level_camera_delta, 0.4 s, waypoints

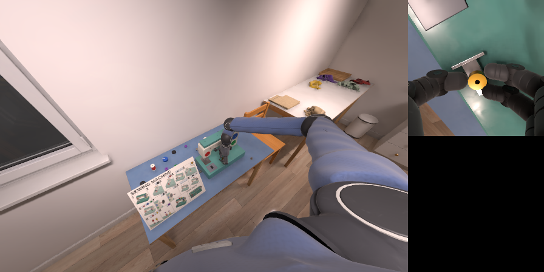R 155 919 646, 2 100 3, -10 -2 99, 19, tips 0 -22 158, 15 19 161, -15 19 160. Base. Head -20 45. Camera 1745, 0 71 70, 100 0 0

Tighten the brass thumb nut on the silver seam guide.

R500499500499421499505t500498500i500502500m500503500 B500500500
